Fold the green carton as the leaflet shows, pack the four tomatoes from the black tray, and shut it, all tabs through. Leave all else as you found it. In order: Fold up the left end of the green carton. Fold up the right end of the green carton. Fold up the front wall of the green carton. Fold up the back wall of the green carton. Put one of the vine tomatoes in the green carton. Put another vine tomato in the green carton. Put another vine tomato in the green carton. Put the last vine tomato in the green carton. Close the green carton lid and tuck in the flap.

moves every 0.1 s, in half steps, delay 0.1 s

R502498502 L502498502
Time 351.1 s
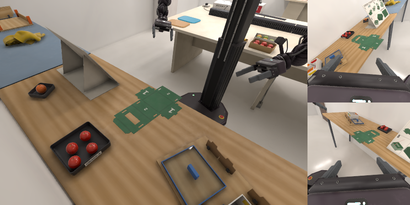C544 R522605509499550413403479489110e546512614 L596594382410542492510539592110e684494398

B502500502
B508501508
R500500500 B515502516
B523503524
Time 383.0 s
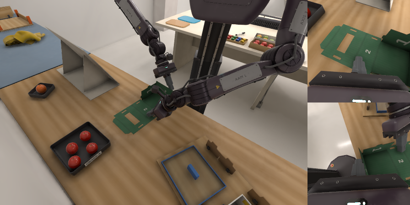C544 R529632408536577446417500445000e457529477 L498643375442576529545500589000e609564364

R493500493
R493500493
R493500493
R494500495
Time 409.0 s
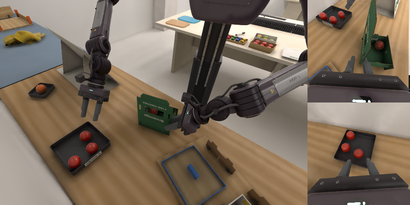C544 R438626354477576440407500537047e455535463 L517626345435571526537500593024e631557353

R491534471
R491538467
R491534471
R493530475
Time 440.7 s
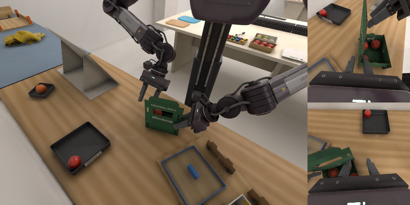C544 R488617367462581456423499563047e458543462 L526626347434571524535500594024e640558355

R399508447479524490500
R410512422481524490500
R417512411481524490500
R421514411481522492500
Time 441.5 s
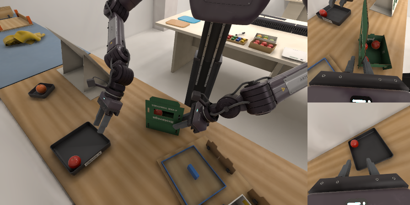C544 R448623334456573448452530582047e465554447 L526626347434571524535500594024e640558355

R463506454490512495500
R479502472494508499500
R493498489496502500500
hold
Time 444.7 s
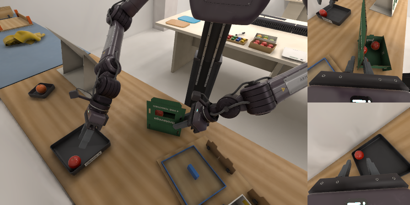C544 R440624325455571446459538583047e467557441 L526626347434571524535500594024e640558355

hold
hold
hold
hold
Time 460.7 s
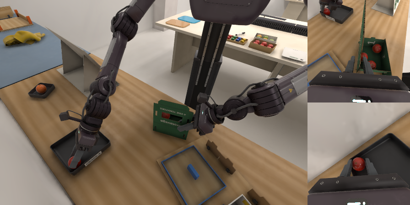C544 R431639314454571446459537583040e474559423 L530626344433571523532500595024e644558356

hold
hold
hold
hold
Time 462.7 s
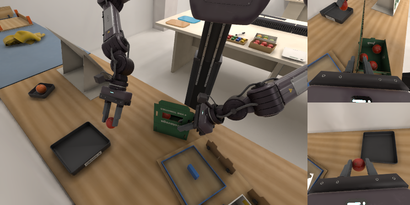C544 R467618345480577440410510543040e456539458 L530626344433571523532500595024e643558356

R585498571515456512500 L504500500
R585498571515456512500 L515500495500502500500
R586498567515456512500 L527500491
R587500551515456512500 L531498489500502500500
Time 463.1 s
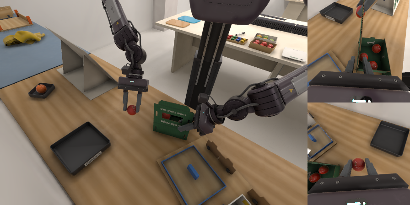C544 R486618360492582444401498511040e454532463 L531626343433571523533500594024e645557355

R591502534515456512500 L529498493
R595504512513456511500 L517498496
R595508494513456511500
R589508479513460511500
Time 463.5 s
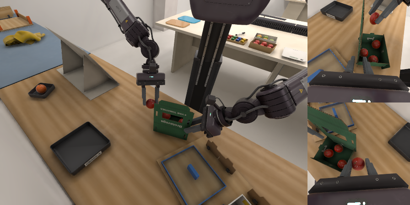C544 R506619366502588452403490476040e457541457 L536626342434571524534500594024e647556355

R579508474511466509500
R562506480509474507500
R544502486507482507500
R523500494504490502500
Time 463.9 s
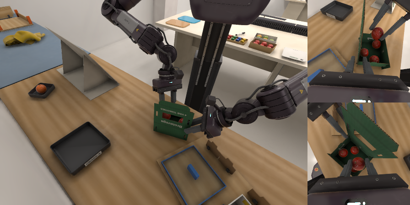C544 R520620361507591459412486455040e462551446 L536626341434571524534500594024e647556355

hold
hold
hold
hold
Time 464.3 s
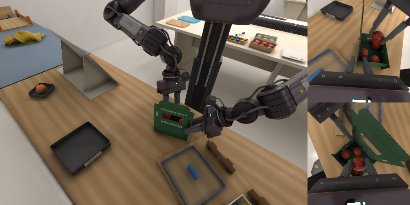C544 R523621360508592461414486450040e464553443 L536626342434571524534500594024e647556355

hold
R502500502
hold
R500500502
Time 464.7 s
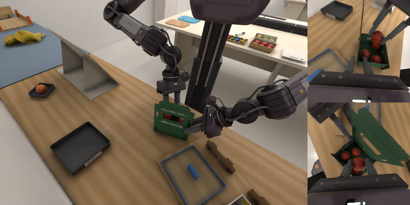C544 R523621360508592461414486451040e464553443 L536626341434571524534500594024e647556355

hold
hold
hold
hold
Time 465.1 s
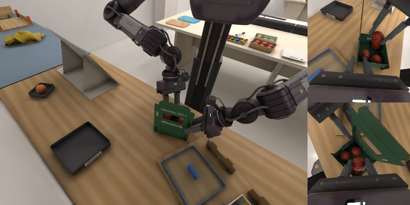C544 R523621360508592461414486451040e464553443 L536626342434571524534500594024e647556355

hold
hold
hold
hold
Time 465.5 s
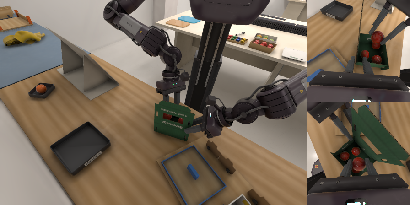C544 R523621360508592461414486451040e464553443 L536626342434571524534500594024e647556355

hold
hold
hold
hold
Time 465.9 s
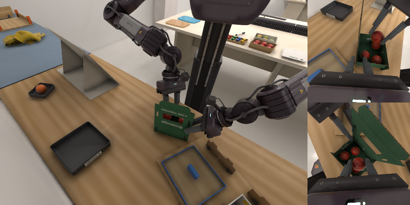C544 R523621360508592461414486451040e464553443 L536626342434571524534500594024e647556355

hold
hold
hold
hold
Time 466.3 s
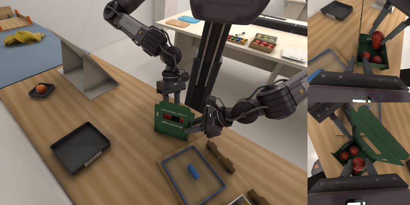C544 R523621360508592461414486451040e464553443 L536626342434571524534500594024e647556355

hold
hold
hold
hold
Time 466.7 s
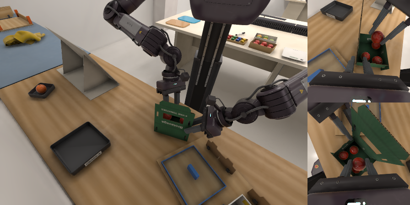C544 R523621360508592461414486451040e464553443 L536626342434571524534500594024e647556355

hold
hold
hold
hold
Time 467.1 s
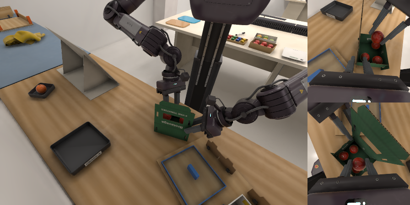C544 R523621360508592461414486451040e464553443 L536626342434571524534500594024e647556355

hold
hold
hold
hold
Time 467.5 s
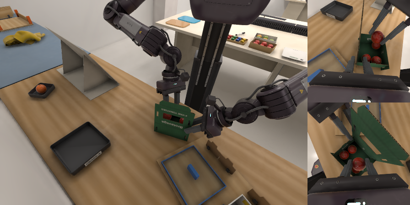C544 R523621360508592461414486451040e464553443 L536626342434571524534500594024e647556355

hold
hold
hold
hold
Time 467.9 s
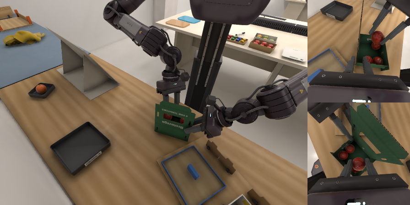C544 R523621360508592461414486451040e464553443 L536626342434571524534500594024e647556355

hold
hold
hold
hold
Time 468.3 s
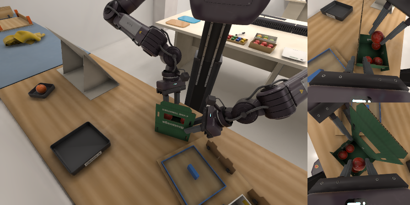C544 R523621360508592461414486451040e464553443 L536626342434571524534500594024e647556355

hold
hold
hold
hold
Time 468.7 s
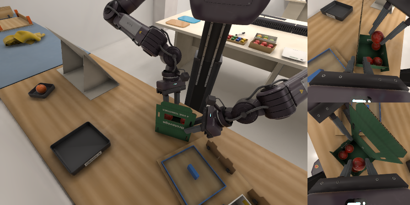C544 R523621360508592461414486451040e464553443 L536626342434571524534500594024e647556355

hold
hold
hold
hold
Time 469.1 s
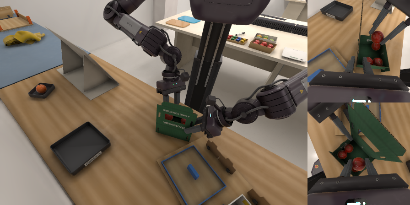C544 R523621360508592461414486451040e464553443 L536626342434571524534500594024e647556355

hold
hold
hold
hold
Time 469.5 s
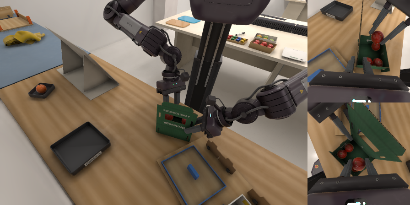C544 R523621360508592461414486451040e464553443 L536626342434571524534500594024e647556355

hold
hold
hold
hold
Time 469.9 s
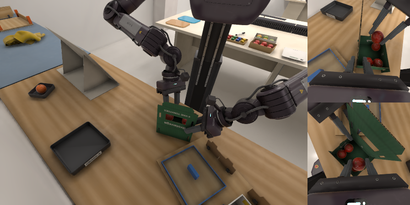C544 R523621360508592461414486451040e464553443 L536626342434571524534500594024e647556355

hold
hold
hold
hold
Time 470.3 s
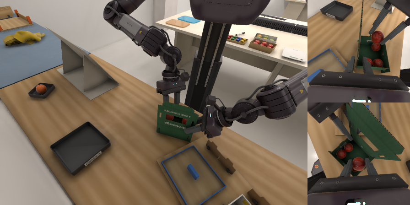C544 R523621360508592461414486451040e464553443 L536626342434571524534500594024e647556355

hold
hold
hold
hold
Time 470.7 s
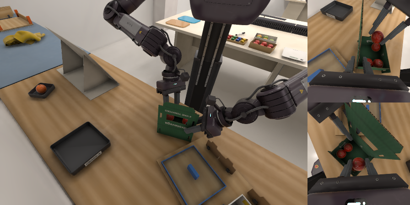C544 R523621360508592461414486451040e464553443 L536626342434571524534500594024e647556355

hold
hold
hold
hold
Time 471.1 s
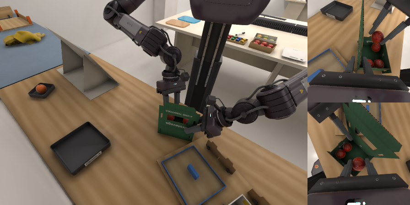C544 R523621360508592461414486451040e464553443 L536626342434571524534500594024e647556355

hold
hold
hold
hold
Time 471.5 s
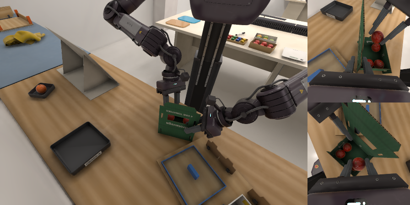C544 R523621360508592461414486451040e464553443 L536626342434571524534500594024e647556355

hold
hold
hold
hold
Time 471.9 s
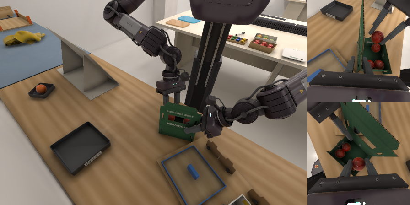C544 R523621360508592461414486451040e464553443 L536626342434571524534500594024e647556355

hold
hold
hold
hold
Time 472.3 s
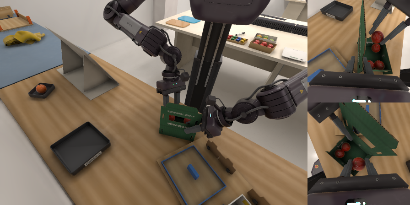C544 R523621360508592461414486451040e464553443 L536626342434571524534500594024e647556355

hold
hold
hold
hold
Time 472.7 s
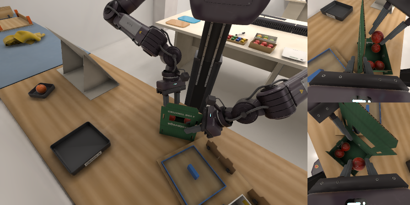C544 R523621360508592461414486451040e464553443 L536626342434571524534500594024e647556355

R510500497498492500500 L514498497500498500500
R521500492494482497500 L529498493500494500500
R529500487494476495500 L533500491500492500500
R532504485494474495500 L531498493500494500500
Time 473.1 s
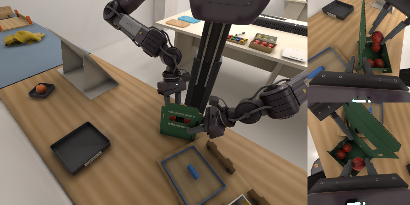C544 R526621359512591460419486443040e464553442 L540626340433571522531500595024e652555356

R526512487494478497500 L519498496
R515522491494484497500 L504498498
R504534496
R496544498
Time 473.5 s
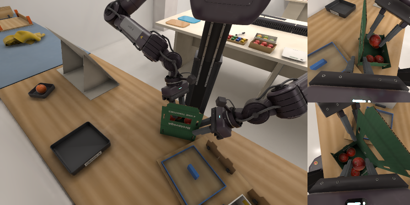C544 R531625356520589459428486432040e465554442 L543626339433571521529500596024e654555357

R496548498500500500500
R496548498
R496540498
R496532500
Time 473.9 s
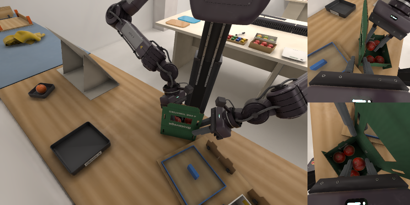C544 R529636355521589460428486432040e467557441 L543626339433571521529500596024e654555357

R498518500
hold
hold
hold
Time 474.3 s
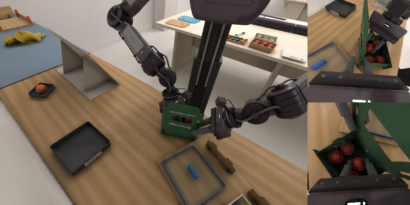C544 R529639354521589459428486432040e467557441 L543626339433571521529500596024e654555357

hold
hold
R502500502500500500507 L502498502500498500495
hold
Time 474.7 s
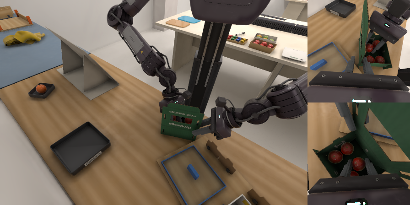C544 R529639354521589459428486432040e467557441 L543626339433571521529500596024e654555357

L502500502498500500495
R500498502
L502500502500500500495
hold
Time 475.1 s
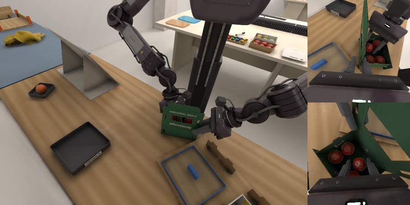C544 R529639355521589460428486432047e467557441 L543626339433571520529500596019e654555357

hold
L500498502500500500495
L500498502500500500495
hold
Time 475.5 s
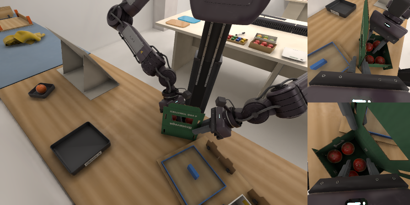C544 R529639355521589459428486432047e467557441 L543626339433571520529500596010e654555357

L502498500500500502497
hold
L502498500500500500497
hold
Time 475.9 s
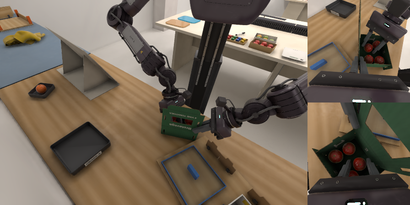C544 R529639355521589459428486432047e467557441 L543626339432570520529500596001e654555357

hold
hold
hold
L502498502498500500504
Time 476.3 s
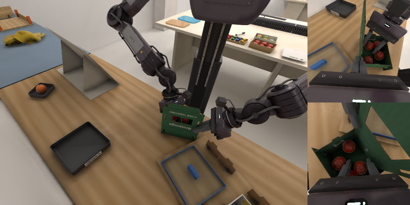C544 R529639354521589459428486432047e467557441 L543626339432571521529500596001e654555357

hold
L502500502500500500500
hold
hold
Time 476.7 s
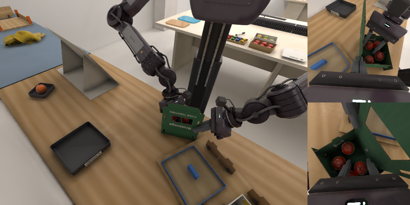C544 R529639355521589459428486432047e467557441 L543626339432571520529500596001e654555357

hold
hold
hold
hold
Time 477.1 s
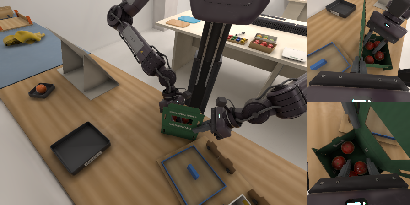C544 R529639355521589459428486432047e467557441 L543626339432571520529500596001e654555357

hold
R504476504 L502498500500500500506
R507450507
R509430507 L500498502
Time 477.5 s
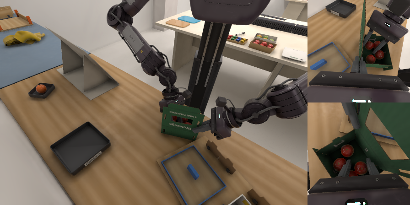C544 R529637355521589459428486432047e467557442 L543626339432571520529500596001e654555357

R507422507500502500500
R508432503496518498500
R505446494493534493500e503506512
R505454492491542491500
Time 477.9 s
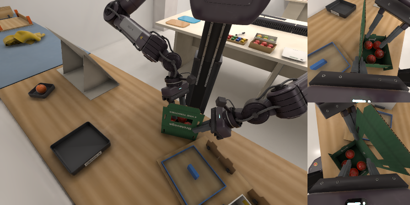C544 R531621355518588456421486440047e464554443 L543626339432571520529500596001e654555357

R505454492491542491500
R505454492491542491500
R503454490491544493500
R503454492491544493500
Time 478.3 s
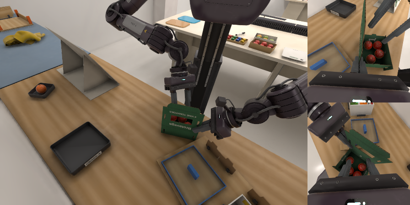C544 R531610353508583445405489470047e467557445 L543626339432571520529500596001e654555357

R505454492491542493500
R503454494491542493500
R503454494491544491500
R501458490491544491500
